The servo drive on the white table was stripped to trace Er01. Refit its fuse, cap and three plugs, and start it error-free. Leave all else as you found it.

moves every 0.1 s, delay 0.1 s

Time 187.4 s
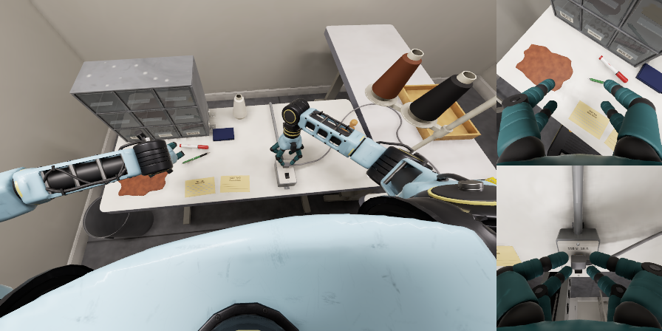C565 R539660332503596474599500511024t519480609i519520609m481518632r481482632e588594290 L428632316465584541576500565068t518542631i519458631m481458631r481542631e383567257 E488565

Rm500492500r500507500
Rm500492499r500508499
Rm500494499r500506499
Rr500507498
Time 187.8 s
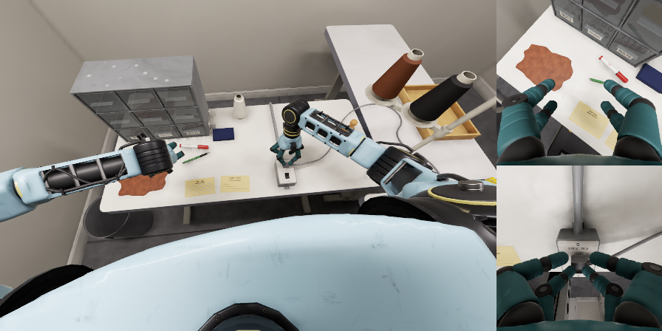C565 R539660332503596474599500511024t519480609i519520609m481511632r481487632e588594290 L428632316465584541576500565068t518542631i519458631m481458631r481542631e384567257 E488565

Rm500496499r500509498
Rm500494498
Rm500492498r500510497
Rm500490497r500512495
hold
Rm500489495
hold
R500503499500501500500
R500505499499501500500
R500508499
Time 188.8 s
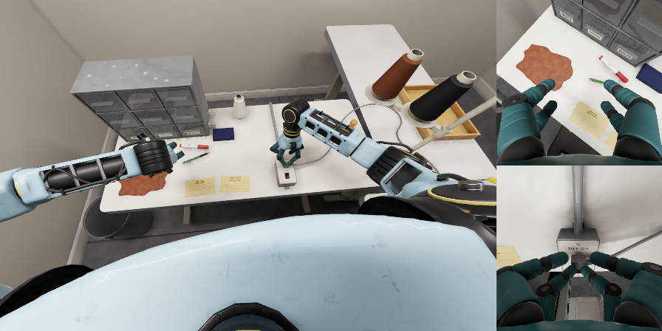C565 R539659332503596473599500510024t519480609i519520609m481510632r481488633e588594290 L428632317465584541576500565068t518542631i519458631m481458631r481542631e384567257 E488565

R500510499m500498499r500506498
R500512499m500497499r500509496
R500513498m500498500r500509497
R500512497
